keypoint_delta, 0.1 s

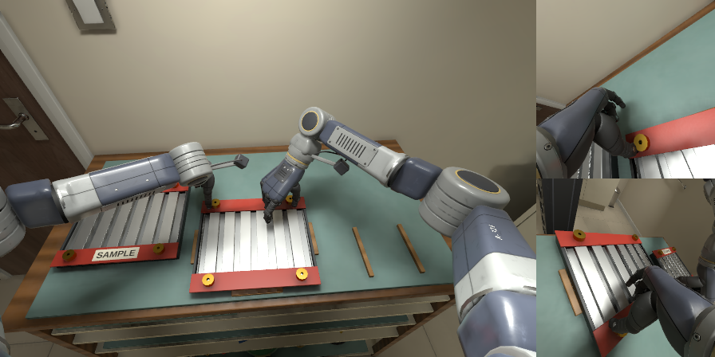R 33 544 405, 0 100 0, -77 0 -63, 49, tips 19 3 124, 15 89 124, 6 43 74, -10 40 66, -21 39 60. L -164 546 473, -1 100 -1, 25 -1 -97, 50, tips 10 -1 123, 15 -89 124, 6 -43 74, -10 -40 66, -21 -39 60. Base. Camera 1457, 0 72 69, 100 0 0

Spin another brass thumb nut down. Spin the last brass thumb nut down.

R486501504496500496503499502t499504500m500500500r500500500l500500499 L507500511499499508502499495t504494500i500501500m500500500r500499499l500500500 B500500500
